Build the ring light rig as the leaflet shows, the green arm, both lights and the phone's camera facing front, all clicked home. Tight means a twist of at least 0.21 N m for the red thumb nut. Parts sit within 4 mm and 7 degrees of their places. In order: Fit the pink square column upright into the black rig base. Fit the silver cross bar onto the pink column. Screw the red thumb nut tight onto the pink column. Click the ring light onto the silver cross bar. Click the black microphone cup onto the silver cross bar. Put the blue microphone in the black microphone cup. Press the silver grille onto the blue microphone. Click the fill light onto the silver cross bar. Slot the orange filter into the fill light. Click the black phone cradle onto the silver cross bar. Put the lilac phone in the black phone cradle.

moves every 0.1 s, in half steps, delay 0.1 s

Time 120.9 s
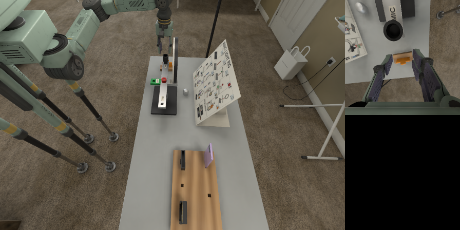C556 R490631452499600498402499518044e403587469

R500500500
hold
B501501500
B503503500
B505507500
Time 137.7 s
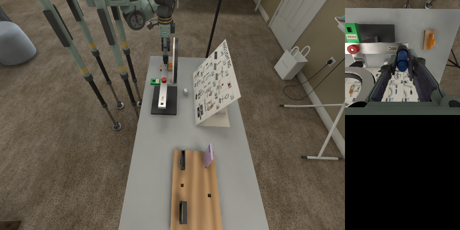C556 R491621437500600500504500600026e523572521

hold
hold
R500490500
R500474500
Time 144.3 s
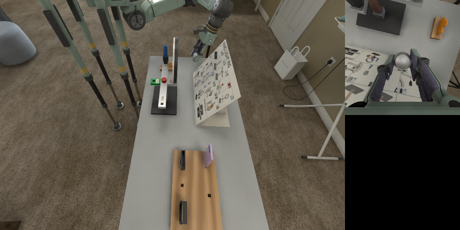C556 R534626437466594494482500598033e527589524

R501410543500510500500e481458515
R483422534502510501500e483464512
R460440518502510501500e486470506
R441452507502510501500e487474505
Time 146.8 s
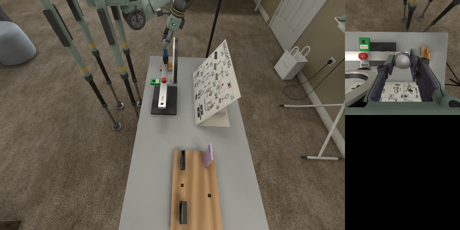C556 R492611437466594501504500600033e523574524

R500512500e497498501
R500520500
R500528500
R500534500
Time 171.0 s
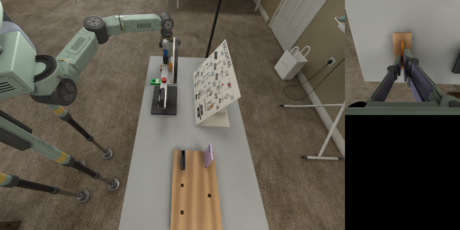C556 R492664472500600500500500400003e408596437

hold
hold
hold
R500484500
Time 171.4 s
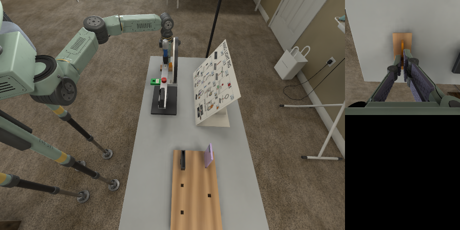C556 R492664472500600500500500400003e408596437

R498464499
R494446499500502500500
R485436495500506500500
R460426487500516500500
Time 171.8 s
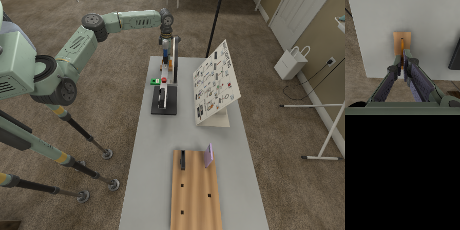C556 R491657471500600500499500400003e408593437

R430422479499526502500
R412420475497530501500
R402418472497534501500
R403418470497536501500
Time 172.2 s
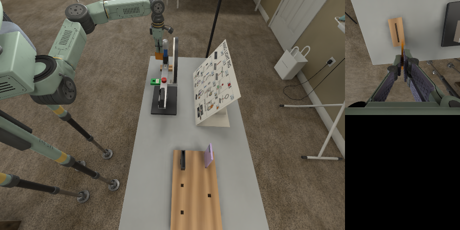C556 R476637467501600501479501402003e387581436

R405418467499536502500
R417424461499536502500
R432432453497536501500
R451440440497536501500
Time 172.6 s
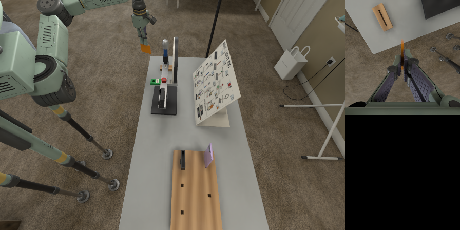C556 R458622460501600501457501410003e372574433

R471448428498536504500
R495458415498536504500
R515464405497536501500
R533472392498538499500e530494506
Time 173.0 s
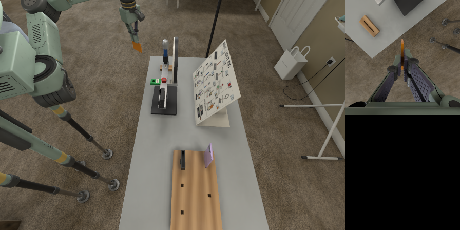C556 R452609442500600500431500427003e365569429

R547478385500536500500e550498511
R552480381499536502500e567500513
R553480379497536501500e577498511
R555480380498536499500
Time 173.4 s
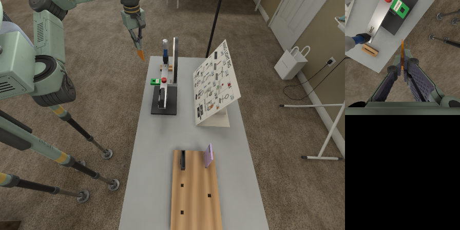C556 R462604416500600501414500449003e379568431

R552482381498536499500
R552482381498536499500
R553482383498536499500
R555480380498536499500
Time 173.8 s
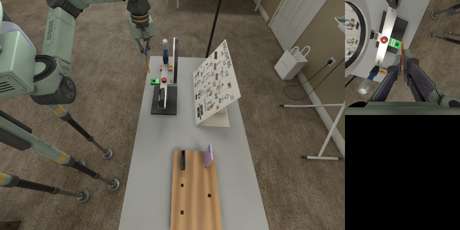C556 R472601394500600500404500471003e393564430

R552482385498534499500e604490469
R545492395498530499500e605508471
R536504417498524499500e581512475
R521518452498516499500
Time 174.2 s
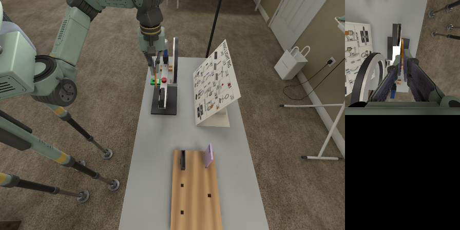C556 R484597366499600500400499499003e421562422

R509528482
R501520498
hold
hold
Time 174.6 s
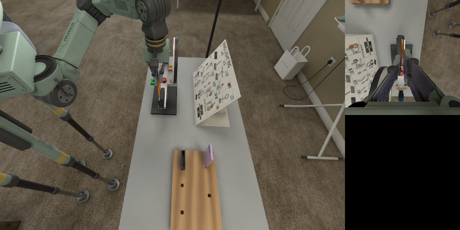C556 R486601362500600500400500504003e423564422

hold
R502508501
R499516502
R499518502
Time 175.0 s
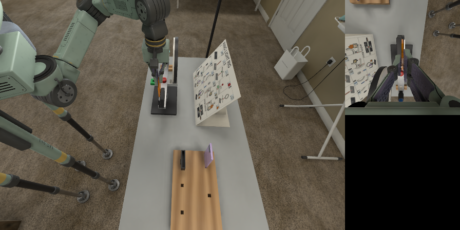C556 R486602362500600500400500503003e423564422

R500518500
R501518498
R503518499
R502516501
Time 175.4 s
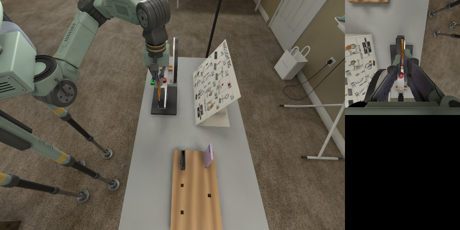C556 R486606362500600500400500503003e423566423

R500516500
R500510500
hold
hold
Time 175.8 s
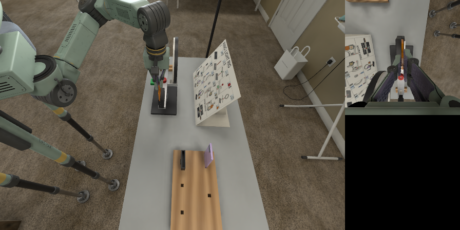C556 R486609362500600500400500503003e423567423

R502518501
R502530501
R502540501
R502546501
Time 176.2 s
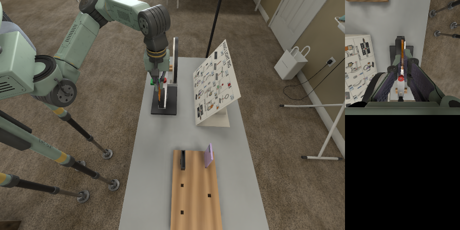C556 R486611362500600500400500503003e423568424

R502544501
R502538501
hold
R502508501
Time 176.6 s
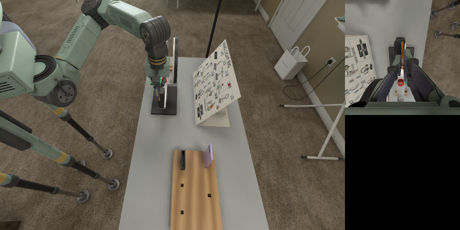C556 R486618362500600499400500503003e423571425

hold
hold
R500510500
R500516500
R502522501
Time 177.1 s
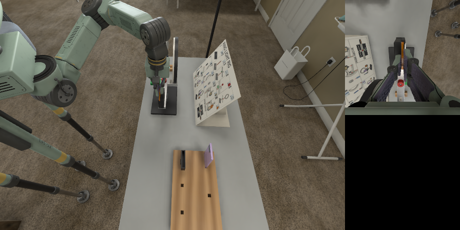C556 R486619362500600500400500503003e423572425

R502526501
hold
hold
R502520501
R502514501
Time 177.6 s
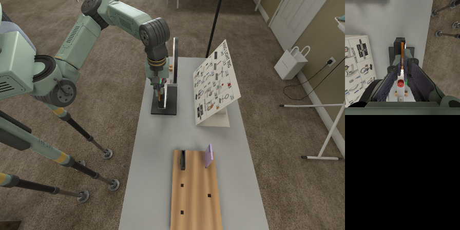C556 R486619362500600500400500503003e423572425

R502506501
R502502501
R502500501
hold
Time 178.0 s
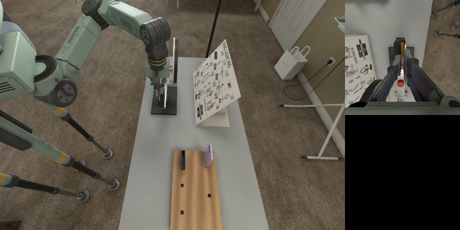C556 R486618362500600500400500503003e423572425

hold
R500500500500500500514
hold
hold
hold
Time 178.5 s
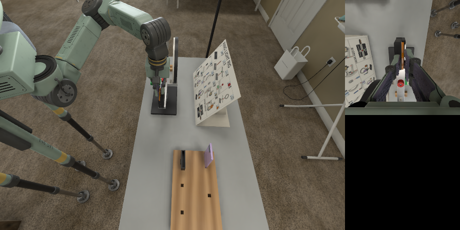C556 R486618362500600500400500503013e423571425

hold
hold
R500492500
R500478500
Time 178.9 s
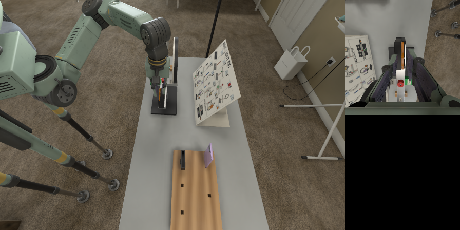C556 R486618362500600500400500503020e423571425

R501466494
R503460479
R510470452500500500522
R515494418e562490459
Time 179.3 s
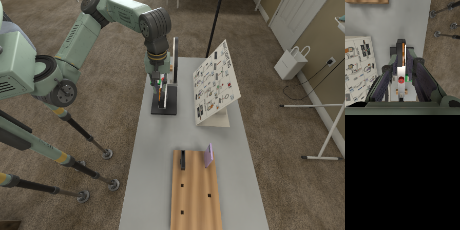C556 R487611359500600500400500503020e424568423

R524516396e587510449
R532532393e589514441
R540544395
R546552402
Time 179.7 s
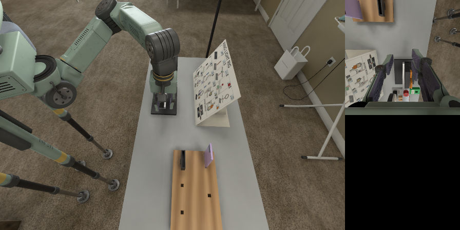C556 R495616334499600500400499503042e446569409

R551558405
R554562408499502497500
R552560412
R550558416
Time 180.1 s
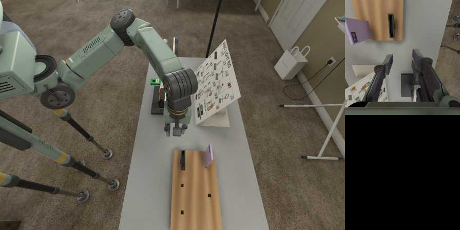C556 R504628316499600501400499504042e458572396

R542550427
R527534453
R517518475
R508508493
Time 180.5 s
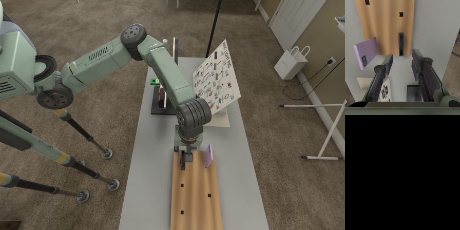C556 R512637302500600500400500504042e468578381

R503502499
R500500500500500500500
hold
hold
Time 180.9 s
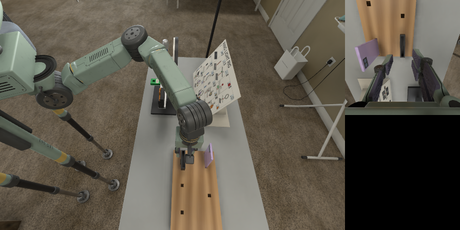C556 R513637302500600500400500504042e468578381

Re496486500
Re489464495
Re483448489
Re478442485
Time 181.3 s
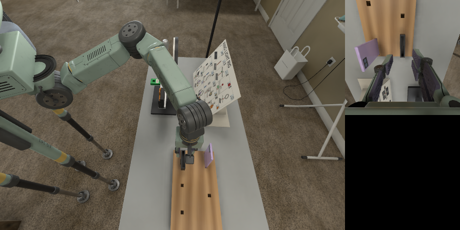C556 R513637302500600500400500504042e466571379

Re479446483
Re480452481
hold
hold
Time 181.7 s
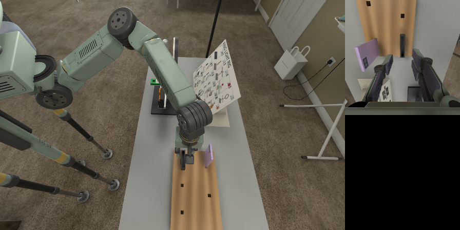C556 R513637302500600500400500504042e463562376

R502500501
hold
hold
R498516499e508516506
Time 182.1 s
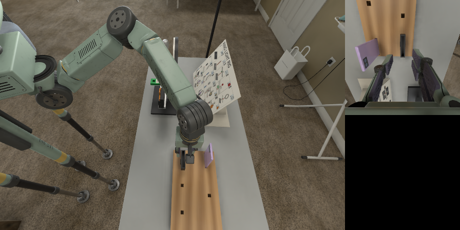C556 R513637302500600500400500504042e463562376

R498536499e518540513
R500564500e528572520
R500580500e530588521
R498570499e522570515
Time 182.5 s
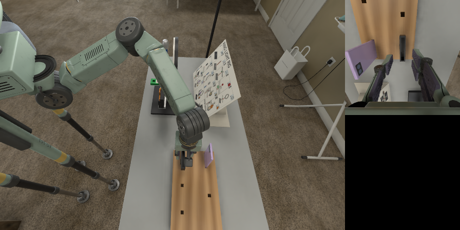C556 R513647302500600500400500504042e466570378

R500546500
R500520500
hold
hold
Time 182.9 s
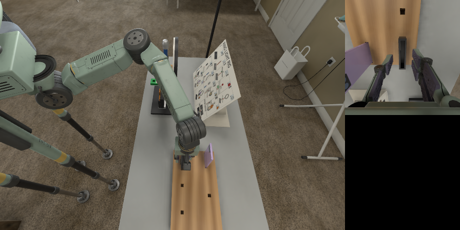C556 R513656302500600500400500504042e470580380

hold
R499510502
R499522502
R500534500
R500538500
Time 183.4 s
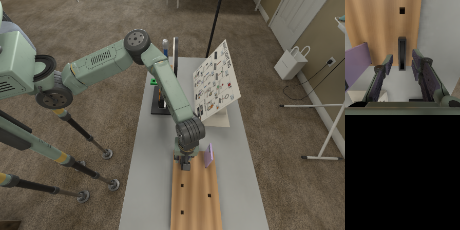C556 R513659302500600500400500504042e470582380

R500536500
R502526501
R500512500
hold
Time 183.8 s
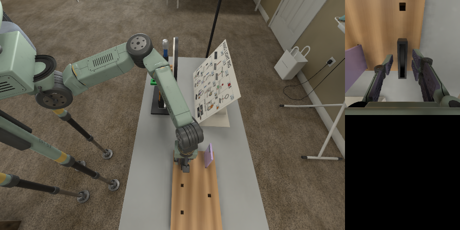C556 R513666302500600500400500504042e471585380

hold
R500500500499500497460
R500500500499500497460
R500500500500500500460
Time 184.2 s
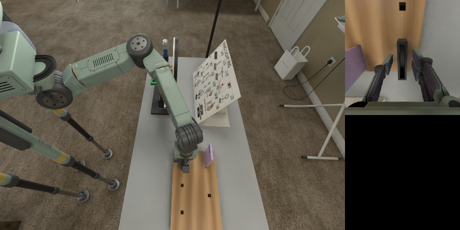C556 R513666302501600500400501504041e471585380

R500500500500500500462
hold
hold
hold
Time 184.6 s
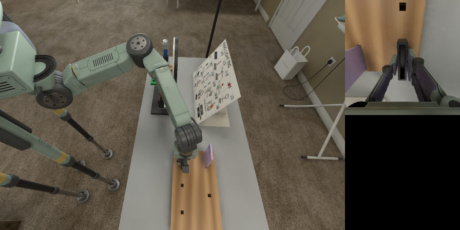C556 R513666302501600500400501504018e471585380

hold
hold
hold
hold
